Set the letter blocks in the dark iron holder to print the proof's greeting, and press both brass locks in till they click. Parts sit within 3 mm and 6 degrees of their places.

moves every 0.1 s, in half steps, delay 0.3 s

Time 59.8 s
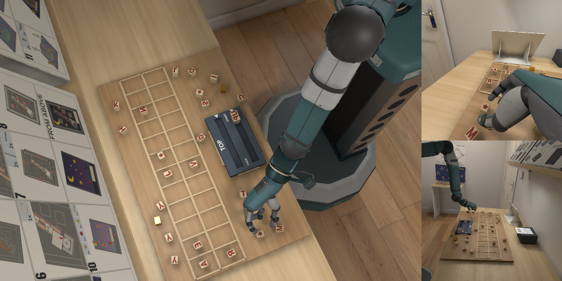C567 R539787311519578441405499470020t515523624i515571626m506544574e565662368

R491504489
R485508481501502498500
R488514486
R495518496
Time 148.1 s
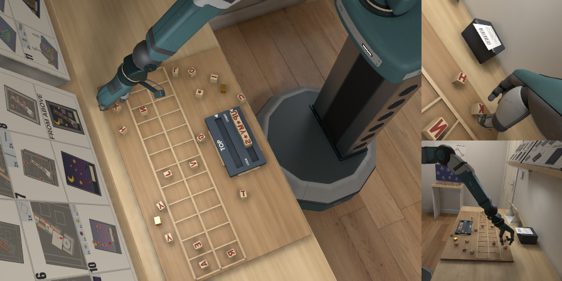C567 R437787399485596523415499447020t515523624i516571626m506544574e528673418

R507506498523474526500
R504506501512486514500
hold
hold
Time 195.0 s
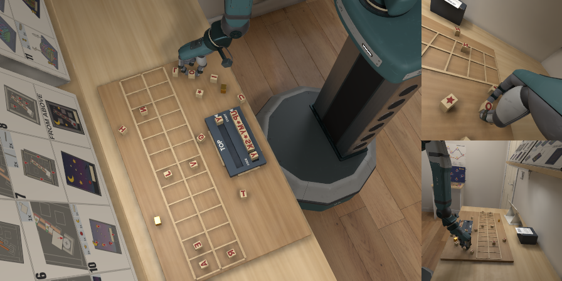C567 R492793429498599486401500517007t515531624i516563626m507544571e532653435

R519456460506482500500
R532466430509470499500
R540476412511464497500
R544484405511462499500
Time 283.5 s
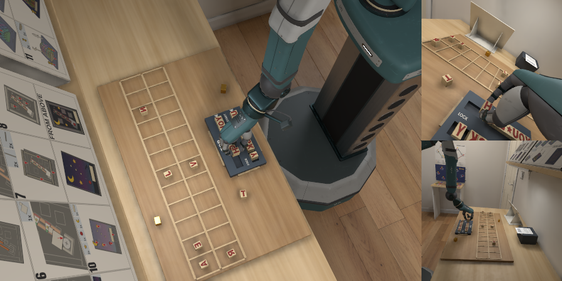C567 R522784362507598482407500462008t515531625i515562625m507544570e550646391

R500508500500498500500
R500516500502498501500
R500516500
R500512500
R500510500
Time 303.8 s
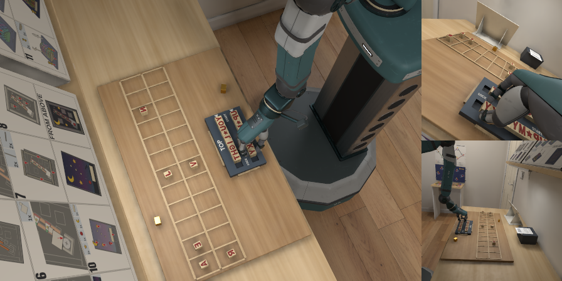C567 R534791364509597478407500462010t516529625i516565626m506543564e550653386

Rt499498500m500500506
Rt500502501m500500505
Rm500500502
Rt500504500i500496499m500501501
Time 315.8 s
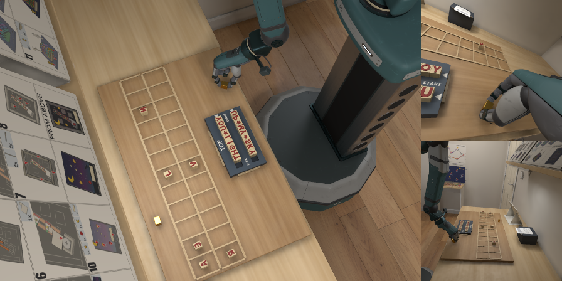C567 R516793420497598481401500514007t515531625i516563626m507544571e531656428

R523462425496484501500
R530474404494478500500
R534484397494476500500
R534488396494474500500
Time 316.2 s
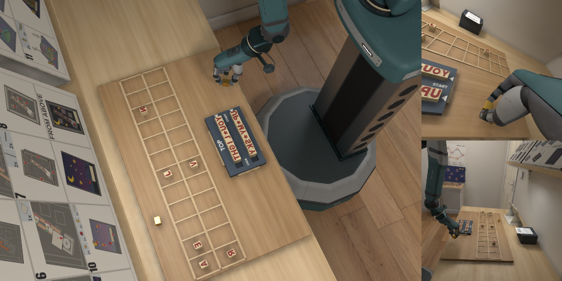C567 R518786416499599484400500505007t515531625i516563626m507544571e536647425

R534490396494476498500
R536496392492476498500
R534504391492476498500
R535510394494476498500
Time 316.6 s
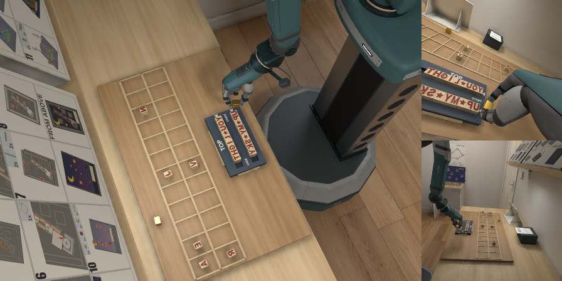C567 R524782396502598480401500488007t515531625i516563626m507544571e542643409

R533514399494478498500
R528516417494484498500
R523516440494490498500
R512510468
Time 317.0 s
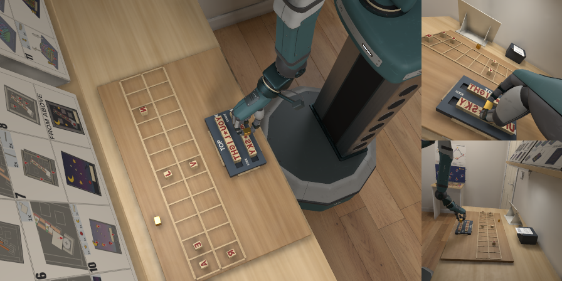C567 R531782373507597478405500470007t515531625i516563626m507544571e550644394

hold
hold
hold
hold
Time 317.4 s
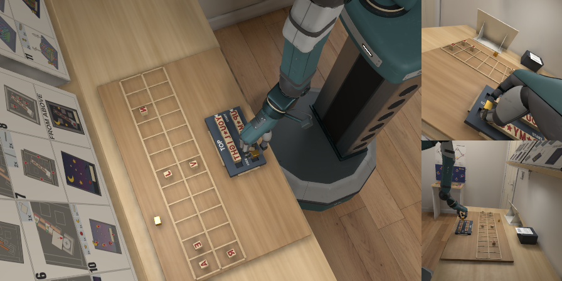C567 R536785361510596475408500462007t515531625i516563626m507544571e554647386

R505504497500498500500
R507508498501496503500
R503510499
R500512500
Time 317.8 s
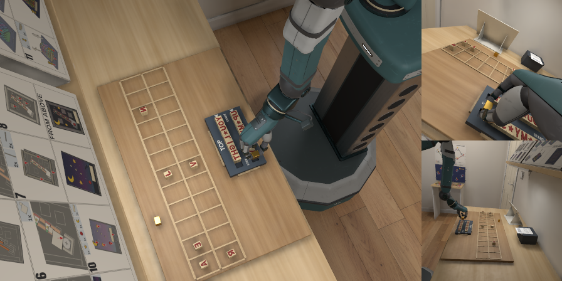C567 R536785360510596475408500462007t515531625i516563626m507544571e554647386

R500510500
R500508500
R500508500500500500500
R500508500
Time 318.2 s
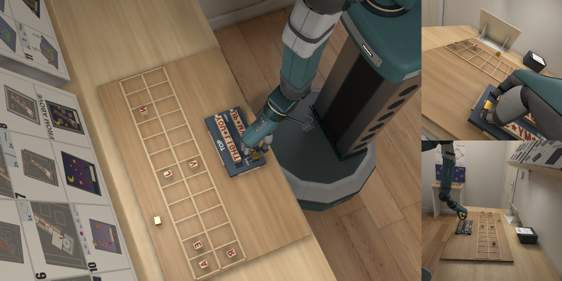C567 R537788360510596476408499460007t515531625i516563626m507544571e553650385

R500508500t501503499m500500499
R500506500
R499506502
R501506503
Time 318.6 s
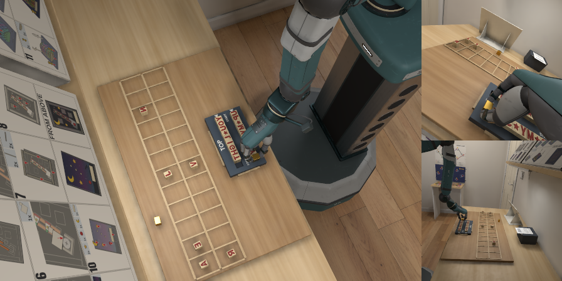C567 R537789360510596476408499460007t515531625i516563626m507544571e553652384

R502504501
R500502500i500497499
R500502500t500501500i500499500
Rt500499500i500501500
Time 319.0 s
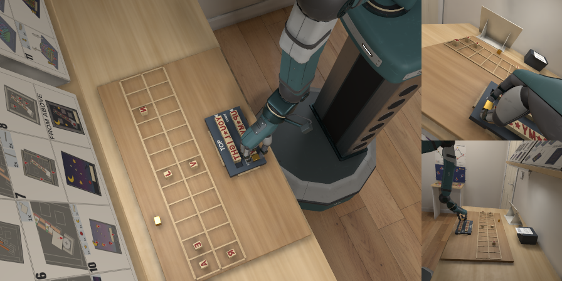C567 R537791360510596476408499460007t515532625i516563626m507544571e552653384

Rt500496500i500503500
Rt500494500i500505500
Rt500491500i500506500m500500502
Rt500492500i500504500
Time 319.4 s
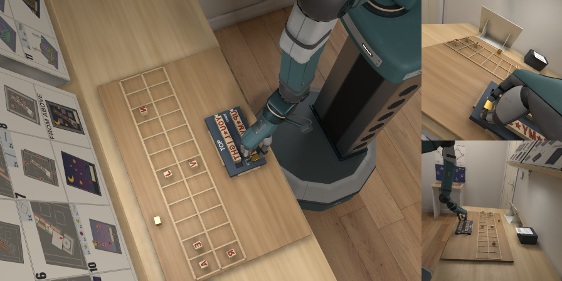C567 R537791360510596476408499460008t515531625i515565626m507544571e552653384

Rt500494500m500500502
Rt499496500i499501499m500500502
hold
Rt499501500
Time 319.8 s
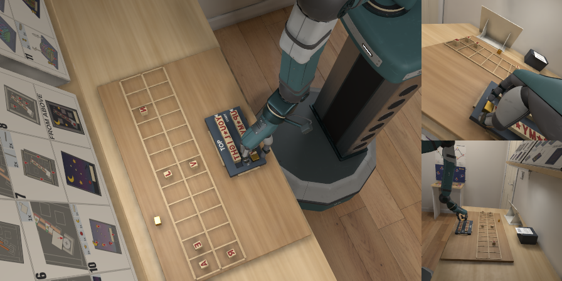C567 R537791360510596476408499460018t516524624i516570626m507544572e552653383

Rt500503500
hold
R498496499i500499500
R491480495i501500500
R478464489500502500500t500503499i500499500m500500499
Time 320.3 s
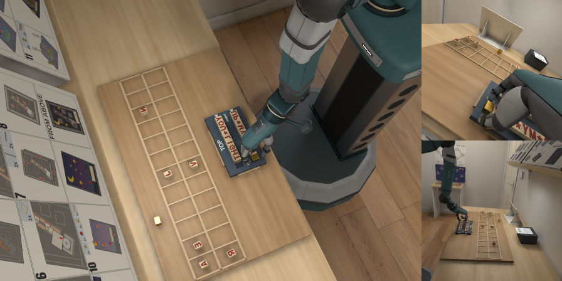C567 R537791360510596476408499460019t515523624i515570625m507544574e552653383

R452468473498504499500i500499500m500500498
R424482455498506499500t500499500m500500501
R408488446499508497500t500501500m499500500
R404486445499508497500m500500499
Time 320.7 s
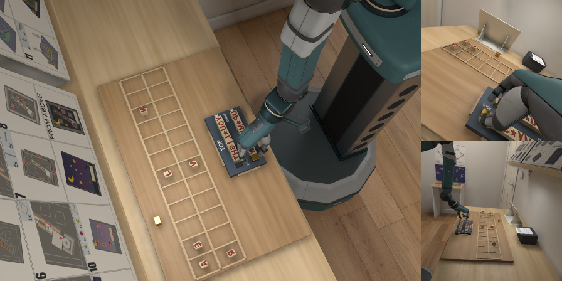C567 R534786358510596475408499461017t515525624i515570625m507544573e553649385

R403484447498506499500m500500498
R405488448497506501500m500500498
R405496448497506501500m500500502
R405502448498506499500i500499500m500500501
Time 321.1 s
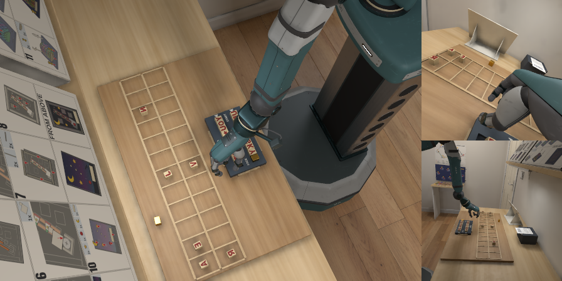C567 R514783346510596474406500466016t515526624i515569625m506544573e552648387

R403508447498506499500t500498501i500500501m500500502
R405512450497506501500
R407514450497506501500
R410514451497504501500
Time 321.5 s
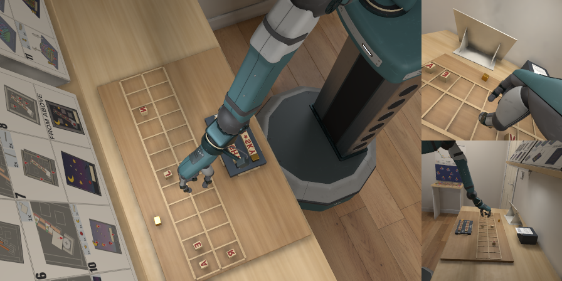C567 R494783334509596472405501470015t515526624i515569625m506544573e549654387

R428514461497504501500
R449514474
R474508488
hold
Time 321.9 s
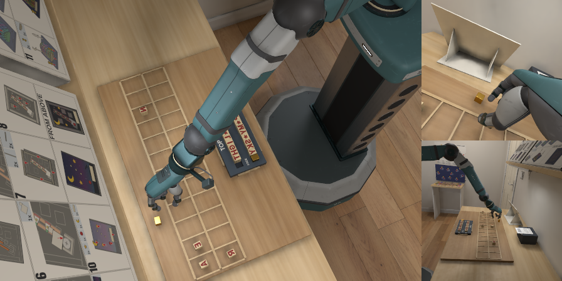C567 R475786323509595471404501473017t515524625i515569626m506544574e544669385

R499500502
hold
R499502497
R501504484498500499500
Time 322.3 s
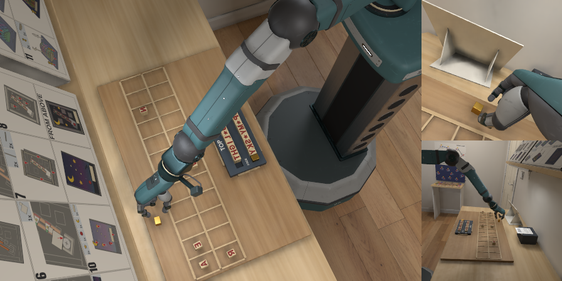C567 R470787320508595470403500474017t515524625i515569626m506544574e542676385

R503510471497498501500
R501518477
R500522492
R502522501
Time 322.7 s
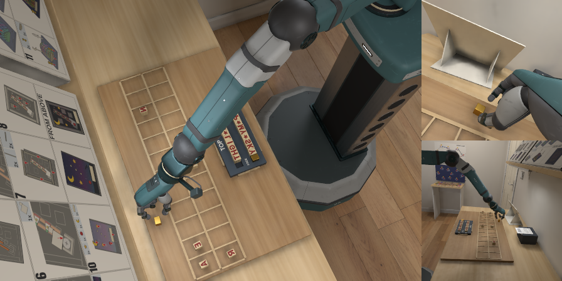C567 R470788318508595469403500474017t515524625i515569626m506544574e543677385

R500516500t500506500i500493500
R501510498
R500504500t500506500i500493500
Rt500505500i500493500
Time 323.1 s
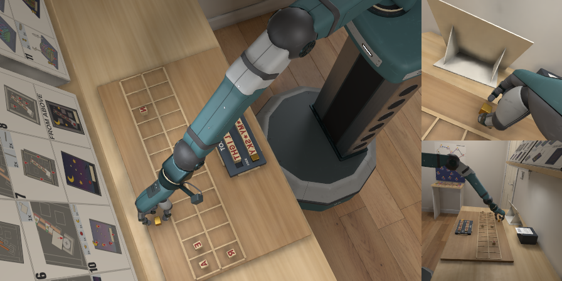C567 R470792316508595469404500473017t515525625i515569626m506544574e543682383

Rt500505500i501493500
Rt500506500i501492500
Rt500503499i501495498
Rm500500498
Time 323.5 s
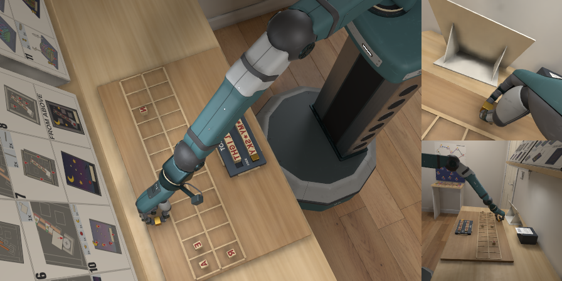C567 R470793316508595469404499473006t515532625i515560626m506544574e543684383

hold
Ri500497499m500500497
R500500500498502499500
R500502500490510497500
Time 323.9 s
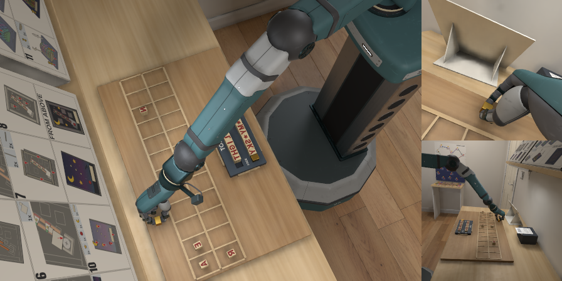C567 R470793316508595469404499473005t515531625i516558626m506544573e543684383

R501502503480520496500
R503502505470528495500
R503504505466532496500
R503506505461530496500
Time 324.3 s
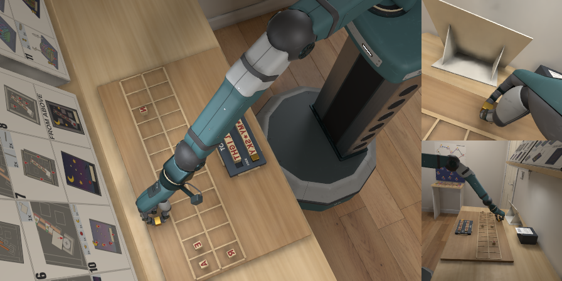C567 R470793316507593464402500478005t515532625i516559626m506544571e543684383

R503508505461528498500
R503506503462524501500
R503506503468518503500t501503499i501497499
R501504503480510502500t500501500i500499500
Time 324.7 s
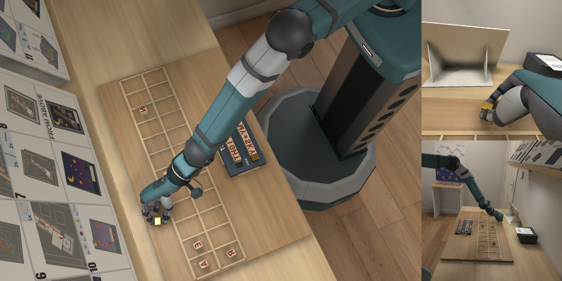C567 R470793316499580440400500501005t515532625i516559626m506544571e542684384

Rt500499500i500501500
Rt500497500i500503500
Rt500495500i499505500
Rt500491499i499511499m500500502
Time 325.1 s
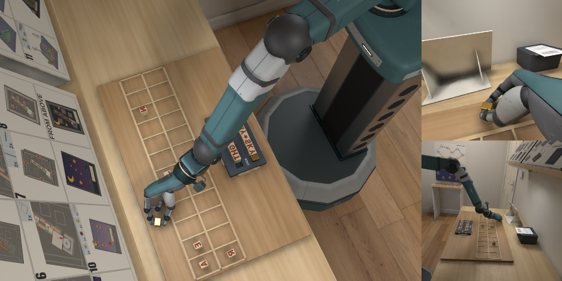C567 R470794316492567426401500511006t515531625i516559626m506544571e542688384

Rt500495500i499509500
Ri500505500m500500502
Ri500501500m500500502
Rt500501500
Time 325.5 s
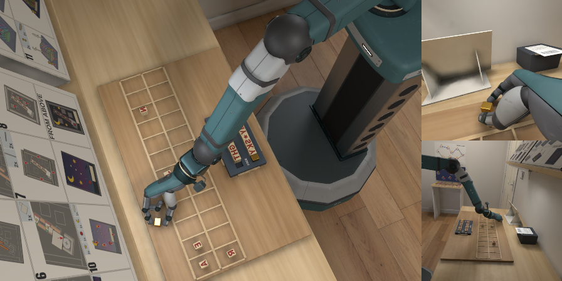C567 R470794316492567426401500511016t515524624i515567626m506544572e542688384

R500498500t500499500i500501500
R501484498506496500500
R499472497515492498500
R497474495532482499500
R496484492546470500500
R497488491554462502500
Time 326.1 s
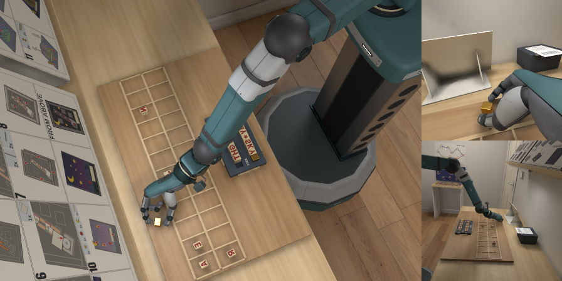C567 R471793316492569428401500510019t515523625i515570626m507544574e542686384

R497490491551456505500
R499492491548452508500
R500494492545450512500
R500494492539448516500
